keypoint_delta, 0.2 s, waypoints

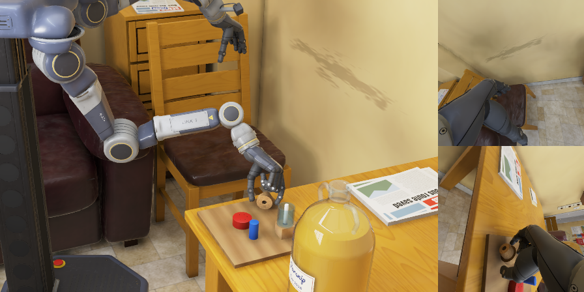R 142 912 1438, -10 89 -44, 98 0 -22, 33, tips 14 13 124, 15 80 125, 6 43 72, -10 41 63, -21 39 56. L 55 679 1899, 3 100 -5, -61 -2 -80, 96, tips 15 12 123, 21 -106 124, 4 -106 125, -13 -107 122, -28 -104 102. Base. Camera 950, 1 47 88, 100 -2 0

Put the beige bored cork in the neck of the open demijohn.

R493489466518522563510522565t500500500i500500500m500500502r500499503l500500504 L500500499500500500500500500 B500500500
